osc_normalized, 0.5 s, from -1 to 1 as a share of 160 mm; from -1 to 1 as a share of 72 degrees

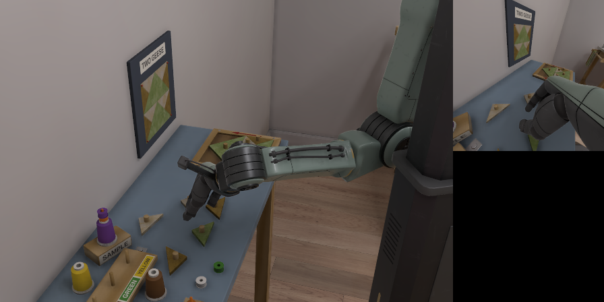R 128 476 918, 13 46 -88, 95 -30 -1, 10, tips 20 36 148, 21 77 150, 8 53 89, -13 49 80. Base. Camera -757 566 1603, 84 -16 -52, -19 -98 -1

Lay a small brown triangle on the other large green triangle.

[-0.491, 0.222, -0.102, -0.005, 0.000, -0.009, 0.83, 0.000, 0.000, 0.000, 0.000, 0.000, 0.000, 0.000, 0.000, 0.000, 0.000, 0.000, 0.000, 0.000, 0.000, 0.000]
